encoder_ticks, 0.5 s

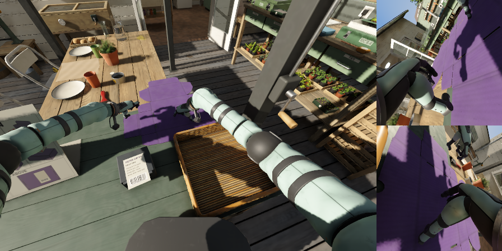R joints 66 9 -38 44 76 -63 -27, 625 25 29, 16 -6 -99, 35 94 0, 63, tips 12 -12 102, 13 91 103, 5 36 63. L joints 57 57 -66 69 107 -15 -39, 655 286 43, 40 -3 -92, -69 64 -32, 28, tips 13 -11 91, 13 -67 91, 5 -36 62. Torso joints 257. Base. Head 0 45. Camera 133 2 578, 63 0 -78, 0 -100 0
2793,2150,1613,2553,2915,1335,1746,63,12,-12,102,13,91,103,5,36,63,2692,2694,1296,2829,3263,1880,1604,28,13,-11,91,13,-67,91,5,-36,62,257,0,0,2048,2047,2556

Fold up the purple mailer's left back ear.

2793,2150,1613,2554,2914,1334,1747,62,12,-11,103,13,89,104,5,36,63,2675,2451,1618,2435,3444,1696,1144,28,13,-11,91,13,-68,91,5,-36,63,257,0,0,2048,2049,2556
